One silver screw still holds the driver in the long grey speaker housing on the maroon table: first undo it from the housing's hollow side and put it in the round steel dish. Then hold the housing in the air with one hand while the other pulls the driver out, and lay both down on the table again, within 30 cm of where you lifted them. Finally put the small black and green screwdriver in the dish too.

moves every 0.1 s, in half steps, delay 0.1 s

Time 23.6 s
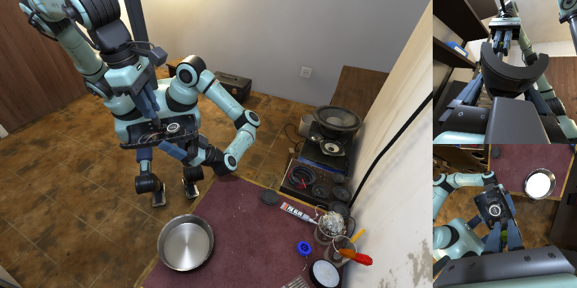C542 R463578356520598508477513403015e397531402 L465595363427432492498491600088e534645437

R508530503504520503500
R506526503
R504518503
hold
hold
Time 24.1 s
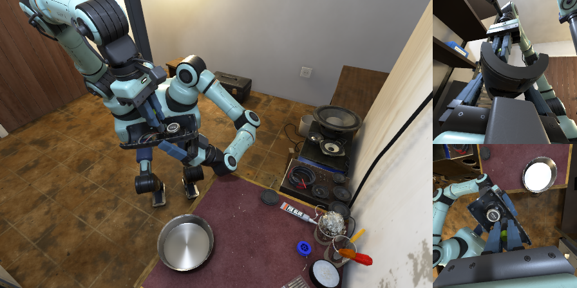C542 R464584357519598509461516409015e398531402 L465595363427432492498491600088e534645437

hold
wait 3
R504510501
R506520501
R506522503
R502514500500494498500
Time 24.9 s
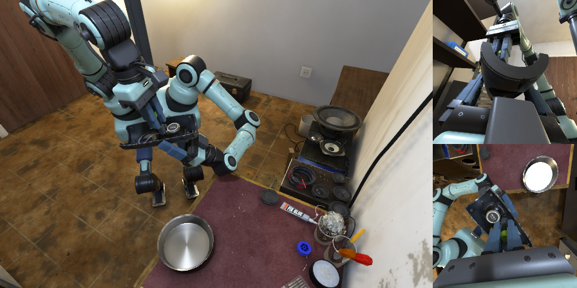C542 R465586357519598508461515409015e398531402 L465595363427432492498491600088e534645437

R500508500493456495500 L500496500498500502500
R502506502483412494500
R502504500475374490500
R502504502471358490500
R502504502471352490500 L498496500
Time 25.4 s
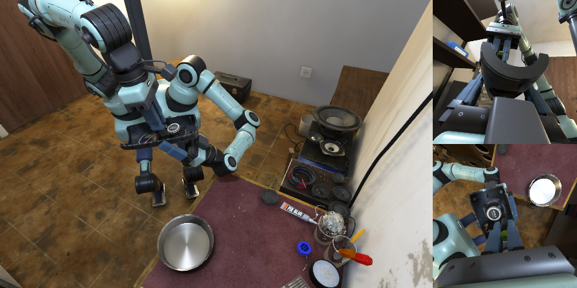C542 R465586357520598508506507400015e397532402 L465596363427432492497492600088e534645437

R500504502471350488500
R500504502471350488500
R500504502471350488500
R499504504469350488500
R499504504469350488500
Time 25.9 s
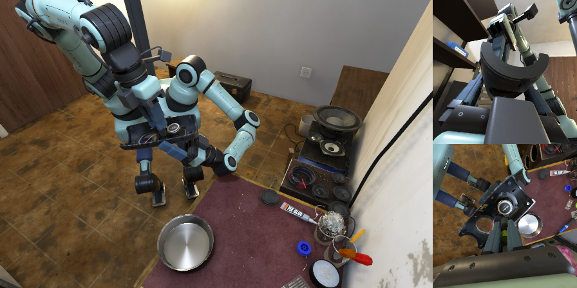C542 R465586357520598509587486453015e396533400 L465596363428432492497492600088e534645437

R499504504469350488500
R502504502471350490500
R502504502471350490500e494512483
R502504502471350490500
R500506502471350488500
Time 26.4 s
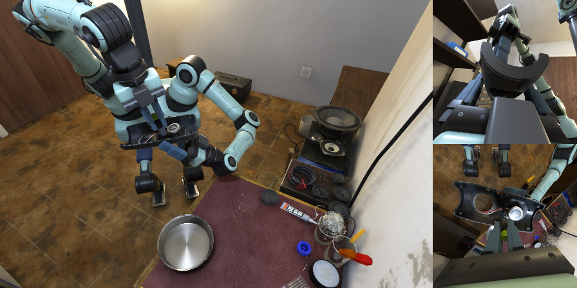C542 R465586357519598508582479553015e394534399 L465596363428431492497492600088e534645437

R500504502471350488500
R500504502469350488500
R500504502469350488500
R500504502469350488500
R502504502471350490500
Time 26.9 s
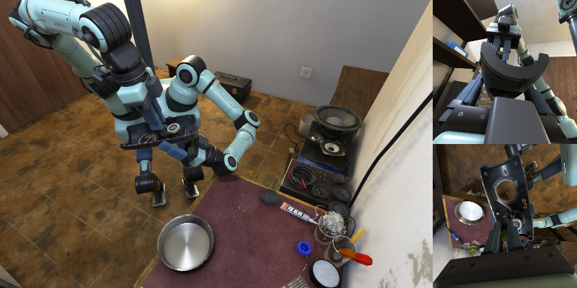C542 R465586357520598508495493600015e393535396 L465596363428432492497492600088e534645437

R502506502471350490500
R502506500471348490500
R502506500471348488500
R500504502471350488500
R500504502469350488500
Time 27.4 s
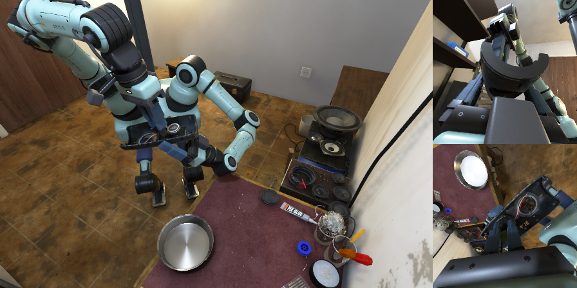C542 R465587357519598509413513547015e392537394 L465596363427432492497492600088e534645437

R499504504469350488500
R502504502469350488500
R502506502473358490500
R502506502481396493500
R502506502490440497500
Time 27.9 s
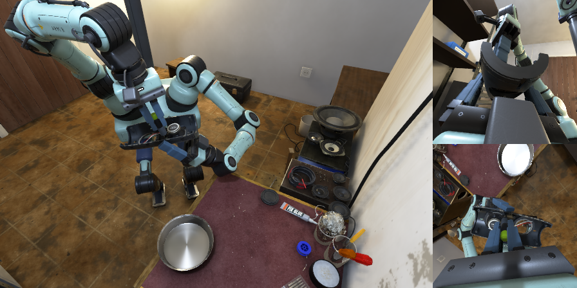C542 R465586357519598508420521444015e390539392 L465596363427432492497492600088e534645437

R500504502496474497500
hold
hold
hold
R500506502502500500500
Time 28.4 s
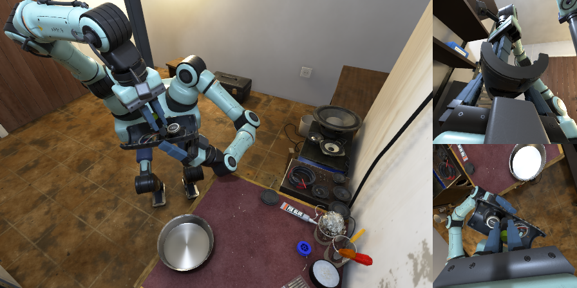C542 R465586357520598508427520435015e390539391 L465596363428432492497492600088e534645437

R500500502
R498492500
R498488500506524503500
R498490498515568506500
R500494498523610509500
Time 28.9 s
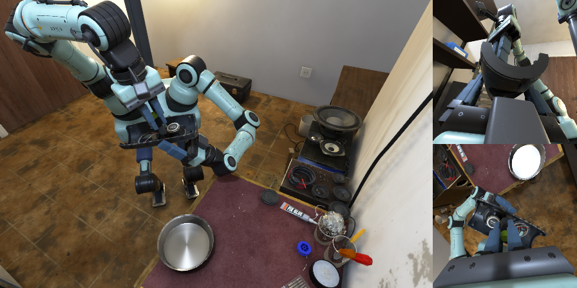C542 R465585357520598509423521439015e390539391 L465595363428431493498492600088e534645437

R500498498529634512500
R500498500529644512500
R500500502529646512500
R500500502529648512500
R500500500531648512500
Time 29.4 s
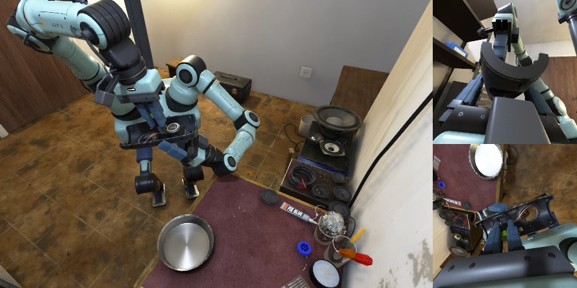C542 R465585357519598509405516528015e392538394 L465595363428431493498492600088e534645437

R500500500531648512500
R500498500531648512500
R500500500531648512500
R500500500531648512500
R500500500531648512500
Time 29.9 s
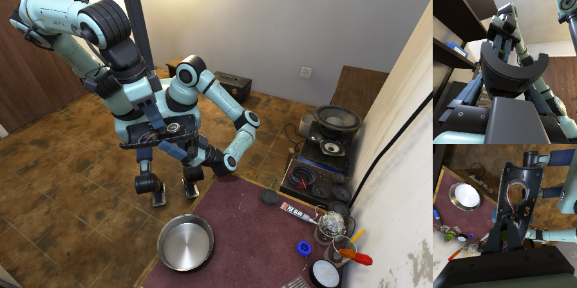C542 R465585357519598509475496597015e393536396 L465595363428431493498492600088e534645437

R500500500531648512500
R500500500531648512500
R500500500531648512500
R502498502529648512500
R500498502529648512500
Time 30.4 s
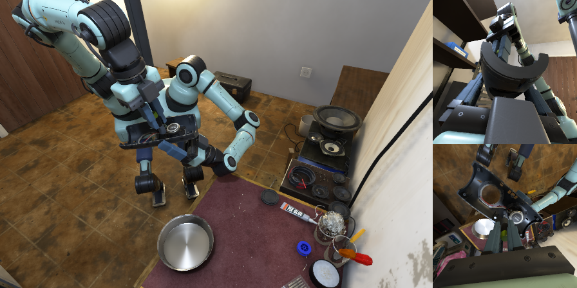C542 R465585357519598509569480569015e394535397 L465595363428431493498492600088e534645437

R500500502529648512500
R500500500531648512500
R500500498531648512500
R500500498531648512500
R500500498531648512500
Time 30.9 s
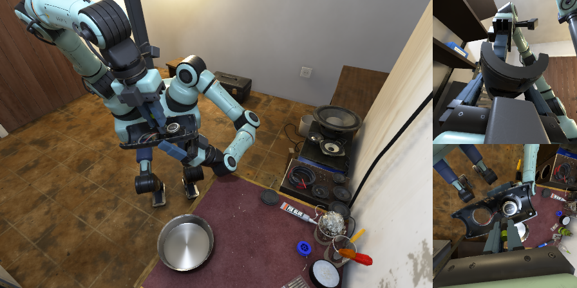C542 R465585357519598509595484473015e396533399 L465595363428431493498492600088e534645437

R500500500531648512500
R500500500529648512500
R500500500529648512500
R500500500529648512500
R498500498531648512500
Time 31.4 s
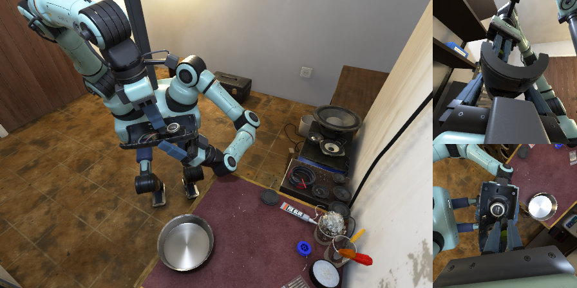C542 R465585357519598509526503404015e397532401 L465595363428431493498492600088e534645437

R500504500525624510500
R502512500517580506500
R502514502502514500500
R502512502488446496500
R502508502479394491500
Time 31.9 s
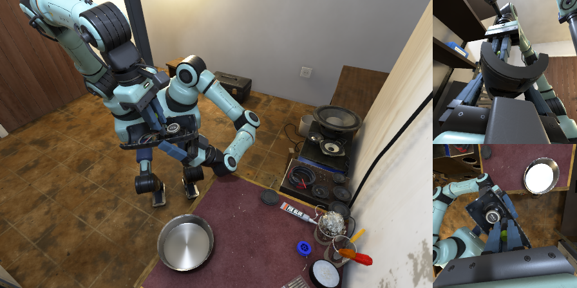C542 R465586357520598509467515407015e398532402 L465596363428431492497492600088e534645437

R502504502473364490500
R502504500471354488500
R502504502469350488500
R502504502469350488500
R500504502469348488500
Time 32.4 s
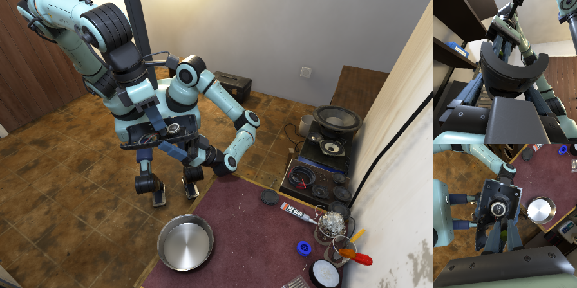C542 R465586357520598509553497416015e397533401 L465596363428432492497492600088e534645437

R500506502469348488500
R500506502469348488500
R500506502469350488500
R500504502469350488500
R502504500471350490500
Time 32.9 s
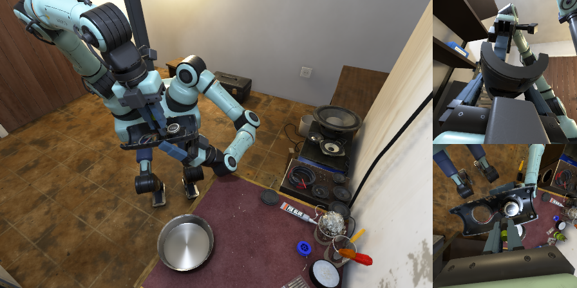C542 R465586357520598508598480503015e395533399 L465596363428432492497492600088e534645437

R502504502469348490500
R502506500469348490500
R502506500469348488500
R500506500471348488500e490512484
R500506500471350488500
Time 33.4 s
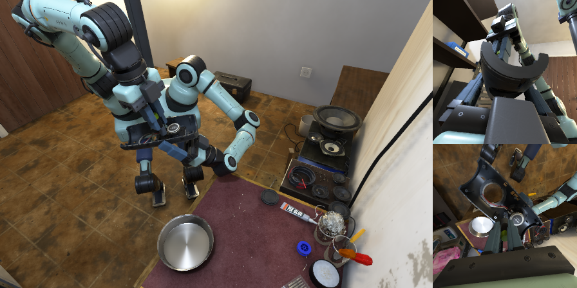C542 R465586357519598508545484588015e394534398 L465596363428432492497492600088e534645437

R500506502469350488500
R500506502469350488500
R502506500469348488500
R502506500469348490500
R502506500469348490500
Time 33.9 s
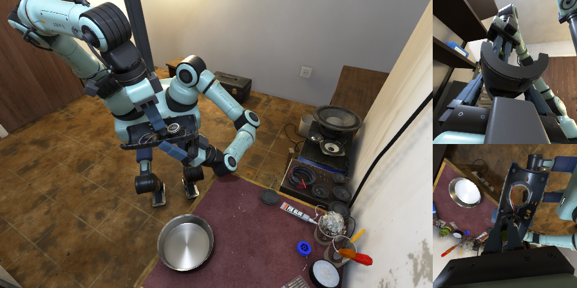C542 R465586357520598508439506579015e392536395 L465596363427432492497492600088e534645437

R500506502469350488500
R502506500471350488500
R502506500471350488500
R502506500469348490500
R502506500469348488500
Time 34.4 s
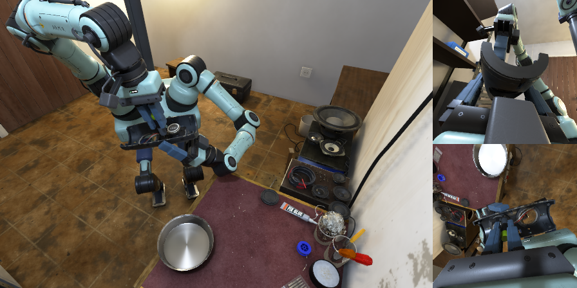C542 R465586357519598509402520497015e391538393 L465596363428432492497492600088e534645437

R502506500475372490500
R502506500485416494500
hold
hold
hold
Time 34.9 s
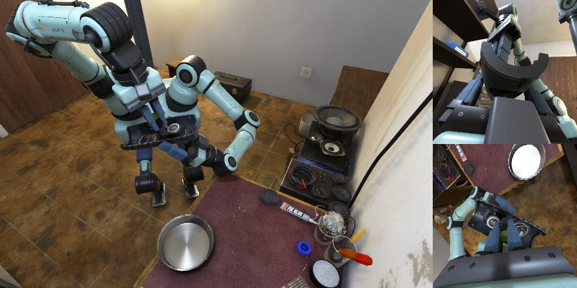C542 R465586357519598509426520436015e391540391 L465596363428432492497492600088e534645437

hold
R500496500
R498490500502506500500
R498488500510544503500
R498492500517588506500
R498494500525624510500
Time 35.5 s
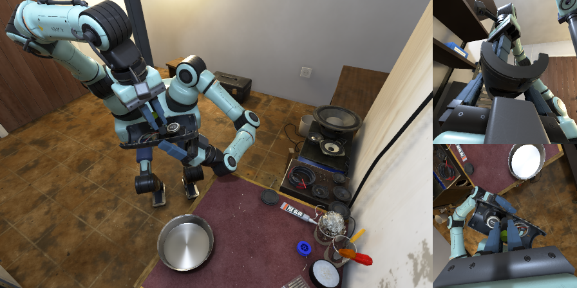C542 R465585357519598509423521439015e391540391 L465595363428431493498492600088e534645437

R498498500529642512500
R498498502529646512500
R500500502529648512500
R500500502529648512500
R500500500531648512500
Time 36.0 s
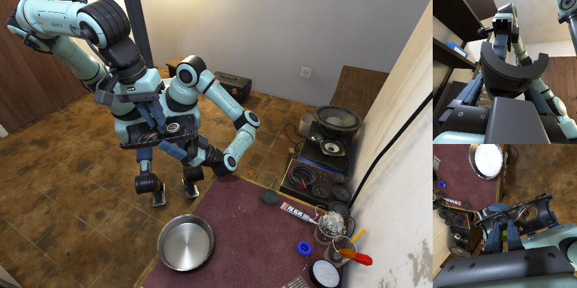C542 R465585357519598509405516528015e392537394 L465595363428431493498492600088e534645437

R500500500531648512500
R500500500531648512500
R500500500531648512500
R500500500531648512500
R500500500531648512500
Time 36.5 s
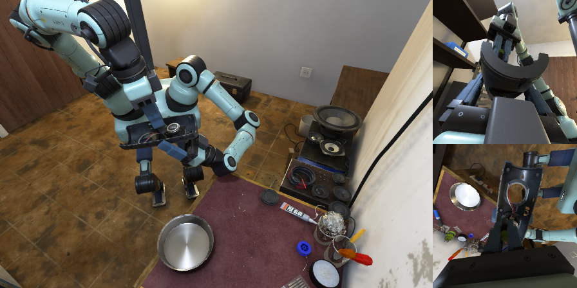C542 R465585357519598509485494599015e393535396 L465595363428431493498492600088e534645437

R500500500531648512500
R502498500529648512500
R502498500529648512500
R502500500529648512500
R498500500531648510500
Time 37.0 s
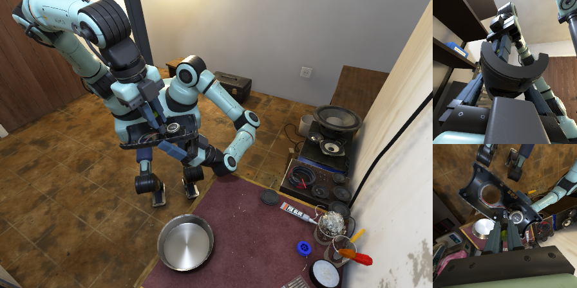C542 R465585357519598509569480569015e395534398 L465595363428431493498492600088e534645437

R498500500531648510500
R498500500531648510500
R500500500531648512500
R502500500531648512500
R500500500531648512500
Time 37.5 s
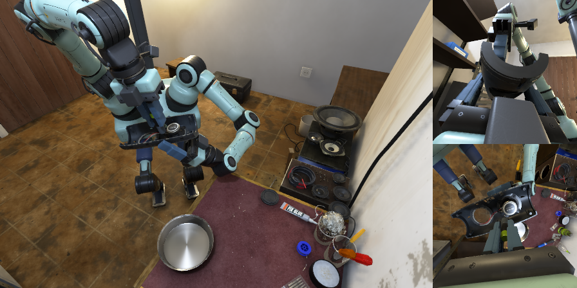C542 R465585357520598509595483473015e395533399 L465595363428431493498492600088e534645437

R500500500531648512500
R500500500531648512500
R500500500531648512500
R500500498531648512500
R500500500529640512500
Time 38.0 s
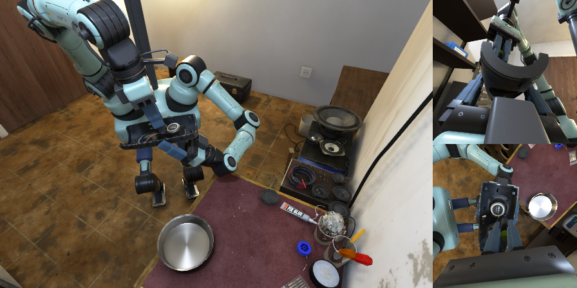C542 R465585357520598509516506401015e397532401 L465595363428431493498492600088e534645437

R502508500521604509500
R504514503509552505500
R504514503494478499500
R502510502483416494500
R502506502475374490500
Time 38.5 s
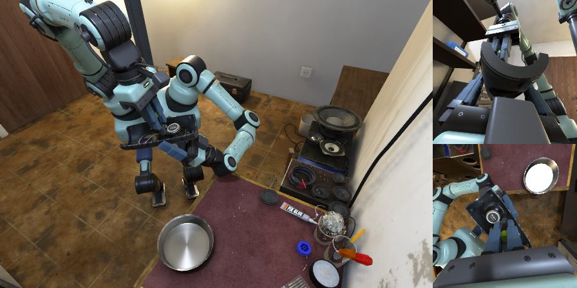C542 R465586357519598508471514405015e398532402 L465596363428432492497492600088e534645437

R500504500473356488500
R500504502471352488500
R502504500471350488500
R500504502469350488500
R502504502469348488500
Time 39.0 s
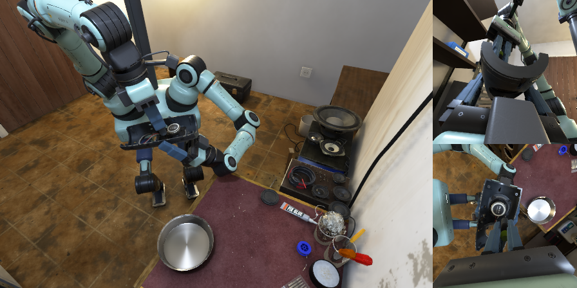C542 R465586357520598509553497416015e397533401 L465596363428432492497492600088e534645437

R502504502469348488500
R500504502469348488500
R500506502469350488500
R500506502469350488500 L498496500500500500500
R500506502469350488500
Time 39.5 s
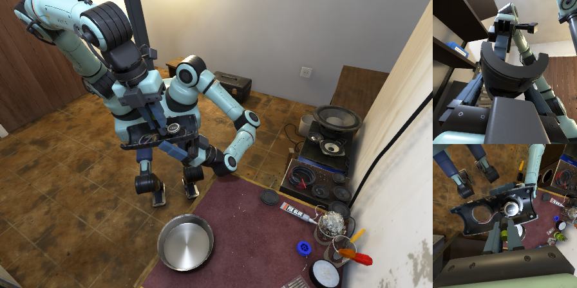C542 R465586357520598508598480504015e395533399 L465596363428431492497492600088e534645437

R500504502469348488500
R502504500471348490500
R502504500471348490500e492514483
R502506502469348490500
R502506502469348488500
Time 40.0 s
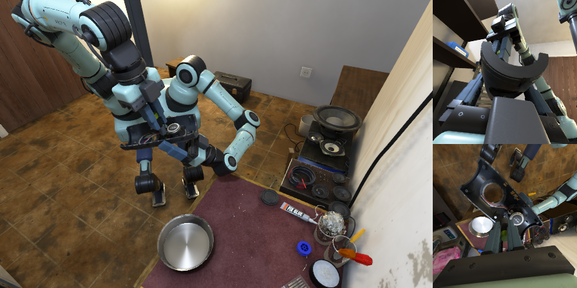C542 R465586357519598508535485592015e394535397 L465596363427432492497491600088e534645437

R500506502469350488500
R500506500471350488500
R500506500471350488500
R500506500471348488500
R500506502469348488500
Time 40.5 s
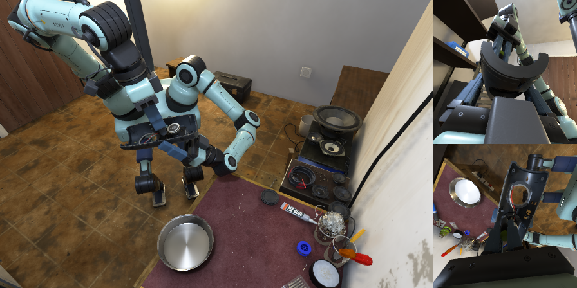C542 R465586357520598508447503585015e392536395 L465596363427432492497491600088e534645437

R502504502469348490500
R502504502469348490500
R502506502469350490500
R502506500471350488500
R500506500473356488500
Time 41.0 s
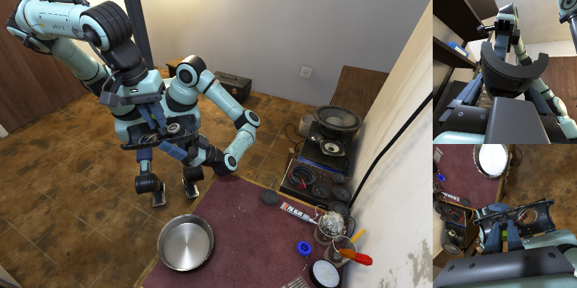C542 R465586357519598508403520487015e391538392 L465596363427432492497491600088e534645437

R500506500481394491500
R500506500489438494500
hold
hold
hold
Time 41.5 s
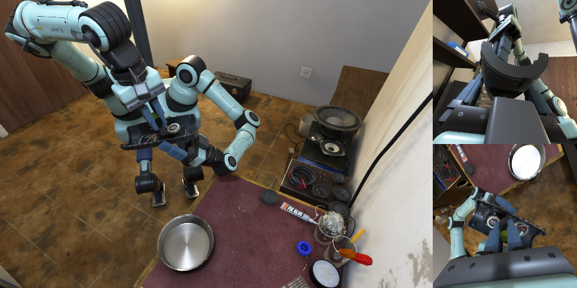C542 R465586357520598509426521436015e390540391 L465596363427432492497491600088e534645437

hold
R500498500
R498490500502506502500
R496488499510544503500
R498492502517588506500
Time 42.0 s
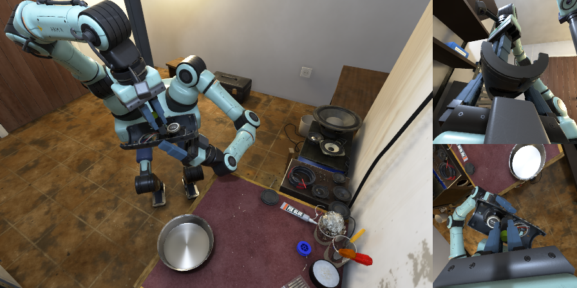C542 R465585357519598509426521436015e391540391 L465595363428431492497492600088e534645437

R498496500525624510500
R500498502529640512500
R500498500531646512500
R500498500531648512500
R500500500531648512500
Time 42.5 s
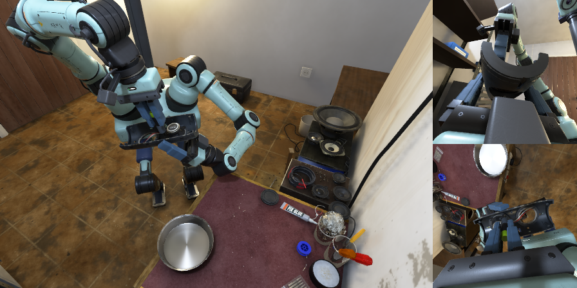C542 R465584357520598509403518517015e391538393 L465595363428432492497492600088e534645437

R500500500531648512500
R500500500531648512500
R500500500531648512500
R500500500531648512500
R500500500531648512500
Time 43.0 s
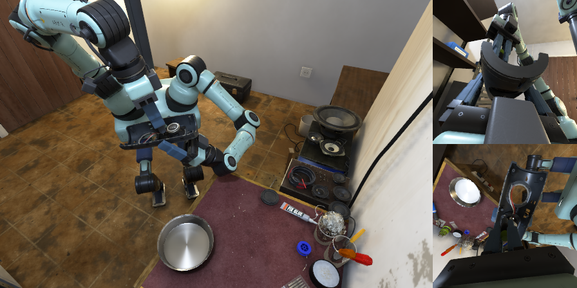C542 R465584357520598509465498594015e393536395 L465595363428432492497492600088e534645437

R500500500531648512500
R500500502531648512500
R500500500531648512500
R500500500531648512500
R500498500531648512500
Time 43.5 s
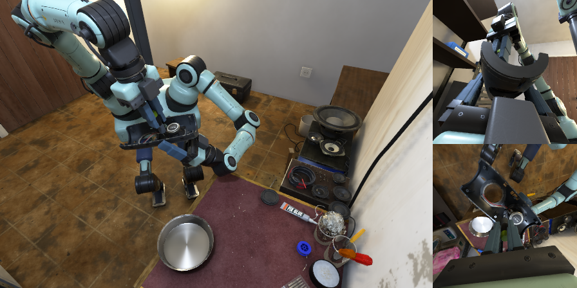C542 R465585357519598509562481576015e394535397 L465595363427432492497492600088e534645437

R500498500531648512500
R500498500531648512500
R502500500529648512500
R500500500529648512500
R500500500531648512500
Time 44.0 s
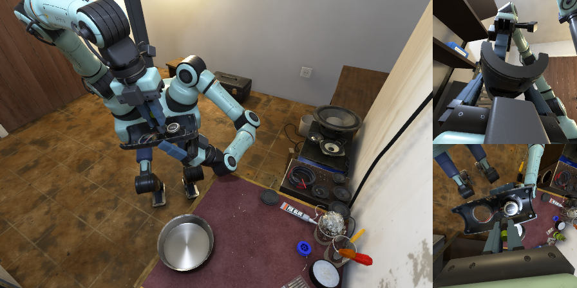C542 R465584357520598509595483473015e396533399 L465595363428432492497492600088e534645437

R500500500531648512500
R500500500531648512500
R500500500531648512500
R500500500531648512500
R500500498531648512500
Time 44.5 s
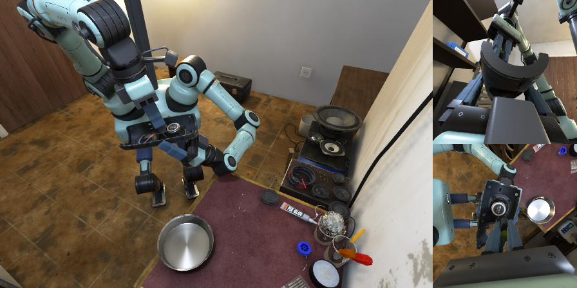C542 R465584357520598509536502407015e397533401 L465595363428432492497492600088e534645437

R500502498529640512500
R502508500521602509500
R504514503509552505500
R504514503494478499500
R502510502483418494500
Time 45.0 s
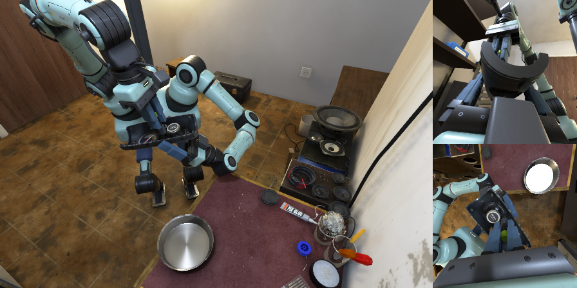C542 R465585357519598509464515408015e398532402 L465596363427432492497491600088e534645437

R500508502475374488500
R500506502471356488500
R502504500471350488500
R502504502469350488500
R502506502469350488500
